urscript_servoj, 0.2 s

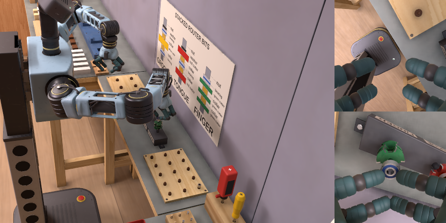R joints 104 40 -106 106 93 -73 -52, 483 -117 106, 14 8 -99, -45 89 1, 11, tips 19 -13 109, 19 14 108, -19 6 108, -19 -6 108. L joints 114 67 -97 139 -72 94 41, 310 202 175, -2 2 -100, 86 -51 -3, 31, tips 19 23 109, 19 -24 109, -19 -23 109, -19 23 109. Torso joints 652. Base. Camera 6 -1347 1044, 31 76 -57, 94 -32 9
servoj([1.8220, 0.7030, -1.8502, 1.8551, 1.6249, -1.2733, -0.9068]) # right
rq_move(230) # right
set_thumb([0.019, -0.013, 0.109]) # right
set_index([0.019, 0.014, 0.108]) # right
set_middle([-0.019, 0.006, 0.108]) # right
set_ring([-0.019, -0.006, 0.108]) # right
servoj([1.9856, 1.1685, -1.6871, 2.4264, -1.2481, 1.6476, 0.7214]) # left
rq_move(184) # left
set_thumb([0.019, 0.023, 0.109]) # left
set_index([0.019, -0.024, 0.109]) # left
set_middle([-0.019, -0.023, 0.109]) # left
set_ring([-0.019, 0.023, 0.109]) # left
set_torso([0.652])
set_base([0.000, 0.000, 0.0000])

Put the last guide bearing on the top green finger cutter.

servoj([1.8089, 0.6986, -1.8633, 1.8547, 1.6035, -1.2602, -0.8520]) # right
rq_move(255) # right
set_thumb([0.019, -0.003, 0.102]) # right
set_index([0.019, 0.000, 0.098]) # right
set_middle([-0.019, -0.006, 0.097]) # right
set_ring([-0.019, 0.006, 0.097]) # right
servoj([1.9859, 1.1674, -1.6868, 2.4246, -1.2474, 1.6480, 0.7207]) # left
set_thumb([0.019, 0.024, 0.109]) # left
